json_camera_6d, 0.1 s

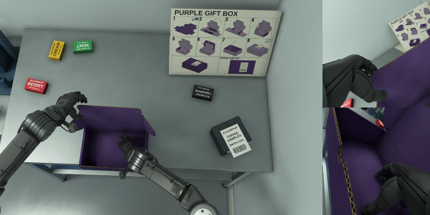R -138 176 1315, -1 33 94, -58 -77 26, 70, tips 13 -2 104, 18 80 105, 3 81 105, -10 81 102, -23 81 89. L -264 4 1105, 29 26 92, -12 97 -23, 40, tips 12 -13 104, 18 -66 105, 3 -66 105, -11 -66 102, -23 -67 92. Base. Camera 2160, 1 -34 -94
{"right": {"position": [-0.138, 0.176, 1.315], "rotation": [-0.812, 0.549, -0.199, -0.584, -0.767, 0.264], "gripper": 0.070, "thumb": [0.013, -0.002, 0.104], "index": [0.018, 0.080, 0.105], "middle": [0.003, 0.081, 0.105], "ring": [-0.010, 0.081, 0.102], "little": [-0.023, 0.081, 0.089]}, "left": {"position": [-0.264, 0.004, 1.105], "rotation": [0.948, 0.043, -0.314, -0.120, 0.966, -0.230], "gripper": 0.040, "thumb": [0.012, -0.013, 0.104], "index": [0.018, -0.066, 0.105], "middle": [0.003, -0.066, 0.105], "ring": [-0.011, -0.066, 0.102], "little": [-0.023, -0.067, 0.092]}, "base": [0.000, 0.000, 0.000]}

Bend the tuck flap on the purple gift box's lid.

{"right": {"position": [-0.137, 0.181, 1.327], "rotation": [-0.811, 0.548, -0.205, -0.585, -0.760, 0.282], "gripper": 0.067, "thumb": [0.013, 0.002, 0.105], "index": [0.018, 0.080, 0.105], "middle": [0.003, 0.085, 0.106], "ring": [-0.010, 0.081, 0.102], "little": [-0.023, 0.082, 0.089]}, "left": {"position": [-0.228, -0.020, 1.075], "rotation": [0.982, 0.114, -0.149, -0.148, 0.958, -0.245], "gripper": 0.040, "thumb": [0.012, -0.013, 0.104], "index": [0.018, -0.066, 0.106], "middle": [0.003, -0.066, 0.106], "ring": [-0.011, -0.066, 0.102], "little": [-0.023, -0.067, 0.092]}, "base": [0.000, 0.000, 0.000]}
